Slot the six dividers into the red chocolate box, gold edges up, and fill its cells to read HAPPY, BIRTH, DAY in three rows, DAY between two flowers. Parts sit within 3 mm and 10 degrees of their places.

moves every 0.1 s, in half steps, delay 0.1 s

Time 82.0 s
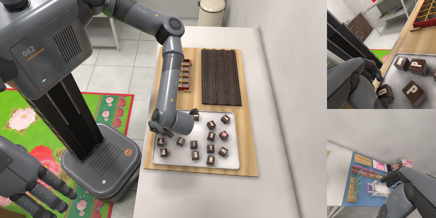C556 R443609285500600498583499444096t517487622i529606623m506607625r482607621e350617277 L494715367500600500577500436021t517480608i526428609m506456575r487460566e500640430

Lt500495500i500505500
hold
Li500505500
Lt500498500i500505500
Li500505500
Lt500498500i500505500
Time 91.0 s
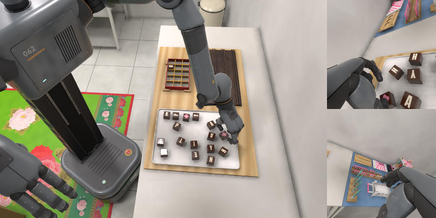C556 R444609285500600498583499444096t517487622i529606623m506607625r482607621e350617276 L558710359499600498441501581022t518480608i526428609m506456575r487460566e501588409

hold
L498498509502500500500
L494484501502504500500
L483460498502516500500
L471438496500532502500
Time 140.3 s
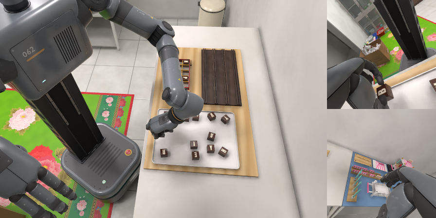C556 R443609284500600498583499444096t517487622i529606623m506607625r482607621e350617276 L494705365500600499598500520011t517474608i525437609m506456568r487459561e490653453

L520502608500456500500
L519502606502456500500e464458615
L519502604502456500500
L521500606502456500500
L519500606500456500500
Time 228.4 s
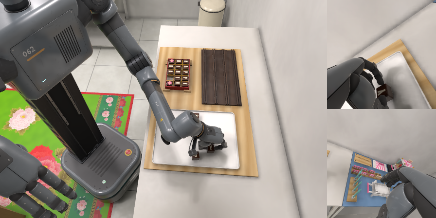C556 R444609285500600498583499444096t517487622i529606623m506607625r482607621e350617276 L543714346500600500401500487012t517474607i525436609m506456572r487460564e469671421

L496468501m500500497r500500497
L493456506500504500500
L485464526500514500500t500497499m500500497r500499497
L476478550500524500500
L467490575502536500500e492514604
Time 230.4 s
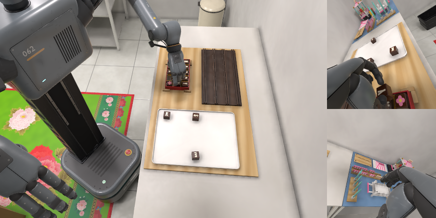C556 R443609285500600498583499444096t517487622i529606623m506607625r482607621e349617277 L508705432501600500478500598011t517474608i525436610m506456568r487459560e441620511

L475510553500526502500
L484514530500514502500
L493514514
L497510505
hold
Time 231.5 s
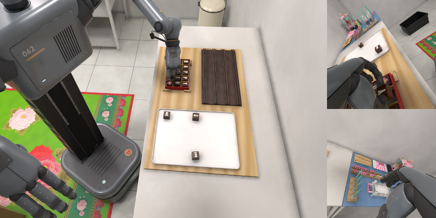C556 R443609285500600498583499444096t517487622i529606623m506607625r482607621e349617277 L505710440499600499491501600011t517474608i525436610m506456568r487459560e438620511

L496524499
L496516499
L494508499500500500500
Le523512493
hold
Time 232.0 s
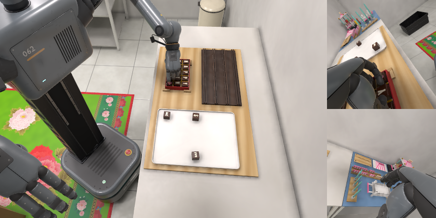C556 R443609285500600498583499444096t517487622i529606623m506607625r482607621e349617277 L504714440499600498491502600011t517474608i525436610m506456568r487459560e440622511

hold
Lt501498499i500504498m500500499
Lt500499500i500501500
Lt500501500i500499500m500500501
Lt500502500i500498500m500500501
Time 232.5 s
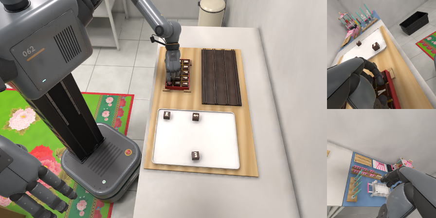C556 R444609285500600498583499444096t517487622i529606623m506607625r482607621e349617277 L504714440499600498491502600011t517474608i525436610m506456567r487459560e440621511

L496494501t500503500i500497500
L498482500t500506500i501492500m500500503r500501503
L506458501t500510502i501488500m500500505r500501505
L519436504t500510502i501489501m500500505r500501505
L547420510t500506501
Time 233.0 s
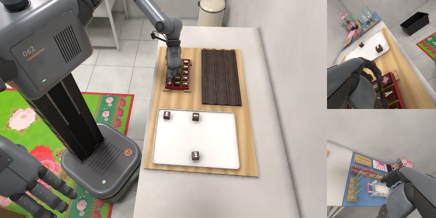C556 R443609285500600498583499444096t517487622i529606623m506607625r482607621e350617277 L507705440500600498491502600028t517485610i527424610m506456573r487460564e439619511

L571414515502500500500m500500502r500500502e551498491
L585414516t500500499i500499500e572496484
L590420517
L584440516
L569464515502500500500
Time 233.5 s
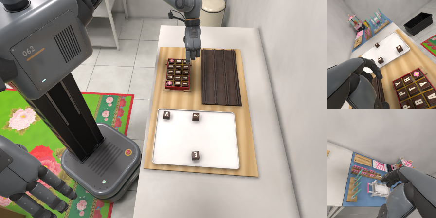C556 R444609285500600498583499444096t517487622i529606623m506607625r482607621e349617277 L530684445500600499491501600031t517486609i527421611m506456574r487460566e450617509

L545484510
L519496504
L502500502
hold
hold
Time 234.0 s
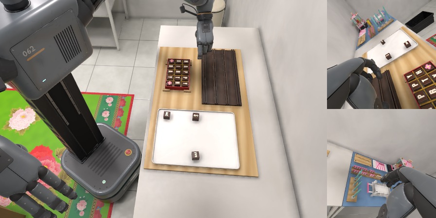C556 R443609285500600498583499444096t517487622i529606623m506607625r482607621e349617277 L538682447500600500491500600031t517486609i527421611m506456574r487460566e456616507

hold
hold
Lt514492504i501493502m500500506r500500502
Lt538473502i503469504m500489531r500501515
Lt550451490i505453498m500447549r499475546
Lt537436472i505454488m500404527r494424545
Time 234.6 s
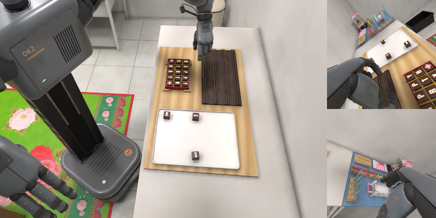C556 R444609285500600498583499444096t517487622i529606623m506607625r482607621e349617277 L538682447500600500491500600029t555462612i530390615m506443610r487459588e456617507

Lt504435463i503472486m500405493r492403516
Li501487490r493422482
Lt489483490i501493493m500489492r497473486
Lt493498501i500499500m500509507r499495495
Lt495507510i499509509m500554521r503527515
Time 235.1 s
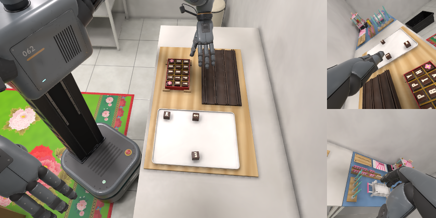C556 R444609285500600498583499444096t517487622i529606623m506607625r482607621e349617277 L538682447500600500491500600026t562400577i533360599m506356610r479362604e456617507

Lt488514515i497523518m500595494r507576509
Lt480519515i497526517m500591454r508596470
Lt480514509m500550440r505568445
Lt485509504m500511462r501523450
Lt493505501i500504502
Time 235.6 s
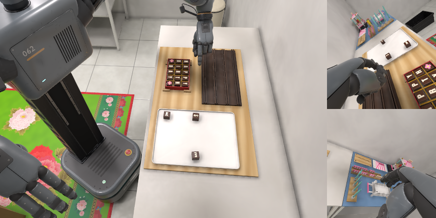C556 R444609285500600498583499444096t517487622i529606623m506607625r482607621e349617277 L538682447500600500491500600000t538420594i530388619m506460568r487464567e456617507

Lm500500496
L491504498m500500498r500500497
L485524499
L476546501
L453560500e502516498
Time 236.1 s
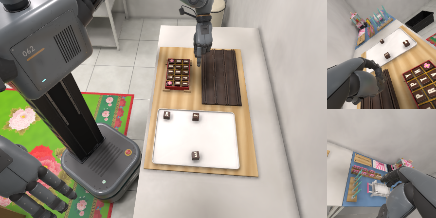C556 R444609284500600498583499444096t517487622i529606623m506607625r482607621e349617277 L536687447500600500491500600000t536423595i530390621m506460565r487463559e455618507

L431566501e486514503
L416568502e477518505
L414564501e475516506
L428562499
L451554501
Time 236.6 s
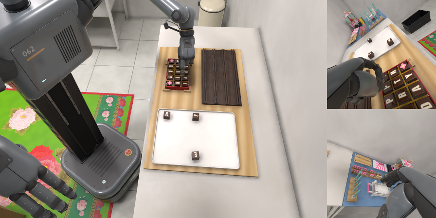C556 R443609285500600498583499444096t517487622i529606623m506607625r482607621e350617276 L518705447500600500491500600000t536423595i530390621m506460565r487463559e444619510

L471538500
L488518501
L494506499
hold
hold
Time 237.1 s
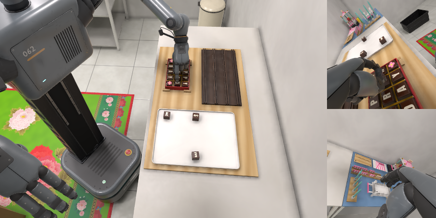C556 R444609285500600498583499444096t517487622i529606623m506607625r482607621e350617276 L514710447500600500491500600000t536423595i530390621m506460565r487463559e443621510

hold
L496500501
hold
L496502501
L496504501
L494506499
L494508499
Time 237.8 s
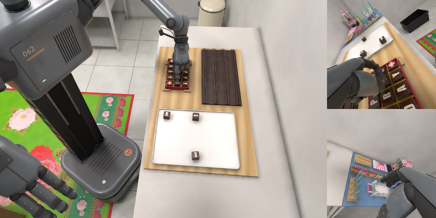C556 R443609285500600498583499444096t517487622i529606623m506607625r482607621e350617276 L515711447500600500491500600000t536423595i530390621m506460565r487463559e443621510

L496508501
L496506501
L494506501
Re544494486 L496498499
hold
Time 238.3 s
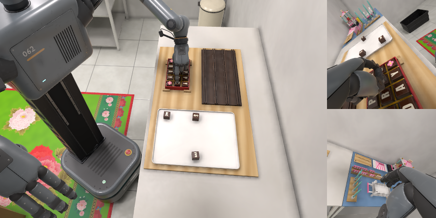C556 R443609285500600498583499444096t517487622i529606623m506607625r482607621e350618276 L515712447500600499491501600000t536423595i530389620m506460565r487463559e443622510

hold
hold
L494500501
hold
hold
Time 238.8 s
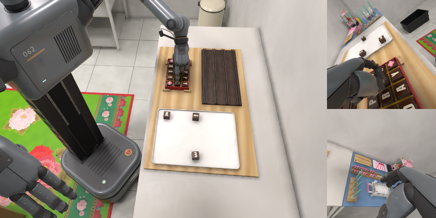C556 R443609285500600498583499444096t517487622i529606623m506607625r482607621e351618276 L515712447500600500491500600000t536423595i530390621m506460565r487463559e443621510

L494502501502500498500
hold
L494502499
hold
L495502497
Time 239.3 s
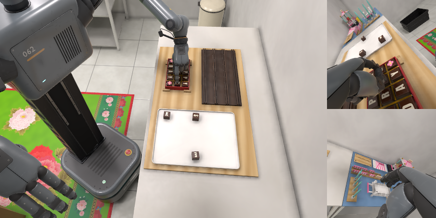C556 R443609285500600498583499444096t517487622i529606623m506607625r482607621e351618276 L514712447501600500491500600000t536423595i530390620m506460565r487463559e443621510

hold
L493502497
hold
L494504499
hold
hold
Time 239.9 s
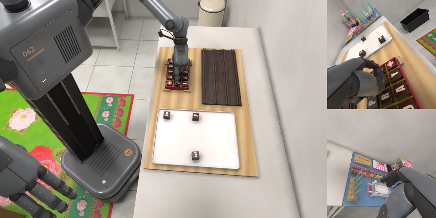C556 R443609285500600498583499444096t517487622i529606623m506607625r482607621e351618276 L514712447501600500491500600000t536423595i530390620m506460565r487463559e443622510

L496500499
hold
hold
L494498499
L494492501
L498482500
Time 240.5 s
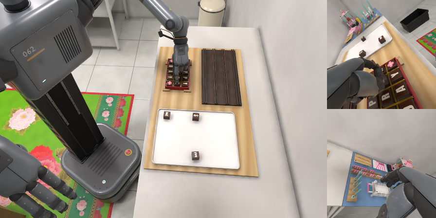C556 R443609285500600498583499444096t517487622i529606623m506607625r482607621e351618276 L514711447501600500491500600000t536423595i530390621m506460565r487463559e443621510

L508458498
L522434499
L547420500e547492490
L569414497500500502500
L577416497
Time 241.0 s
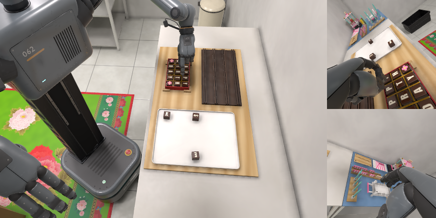C556 R443609285500600498583499444096t517487622i529606623m506607625r482607621e351618276 L525694447500600500491500600000t536423595i530390621m506460565r487463559e447618510

L571426499
L547450500
L520476500
L502492500
L494498499500500500500
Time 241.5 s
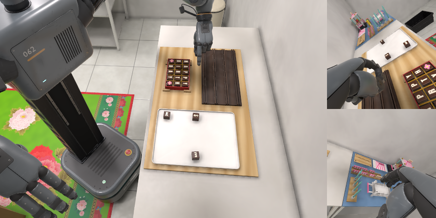C556 R443609285500600498583499444096t517487622i529606623m506607625r482607621e351618276 L538682447500600501492499600000t536423595i530390621m506460565r487463559e456616507

hold
hold
hold
Lt499507508m500501505r500500501
Lt496528524i500502502m500500522r501504512
Lt491556530i500503503m500473552r500490545
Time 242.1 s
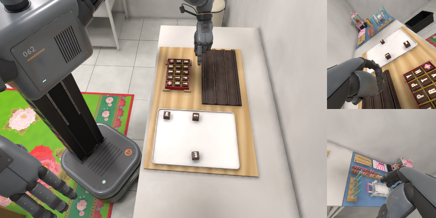C556 R443609285500600498583499444096t517487622i529606623m506607625r482607621e351618276 L538682447500600501491499600000t535431605i529390621m506462573r487465562e456616507

Lt486577519m500440553r497452560
Lt486557506i500503501r495435546
Lt490537496m500464508r495442516
Lt495516496m500481499
Lr499487497
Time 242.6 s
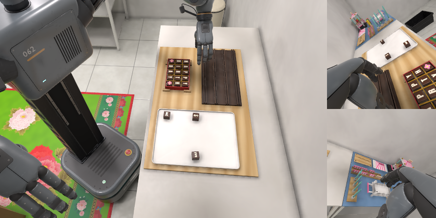C556 R443609285500600498583499444096t517487622i529606623m506607625r482607621e351618276 L538682447500600501491499600092t518508624i529397625m506402626r483401623e456616507

Lt499503499
hold
hold
hold
hold
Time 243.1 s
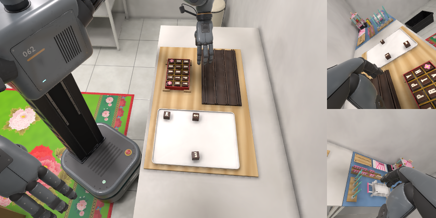C556 R443609285500600498583499444096t517487622i529606623m506607625r482607621e351618276 L538682447500600501491499600096t517513622i529398625m506393625r482393621e456616507

hold
hold
hold
hold
hold
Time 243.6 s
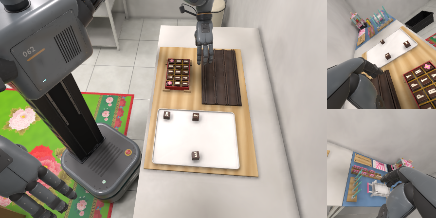C556 R443609285500600498583499444096t517487622i529606623m506607625r482607621e351618276 L538682447500600501491499600096t517513622i529398625m506393625r482393621e456616507

done
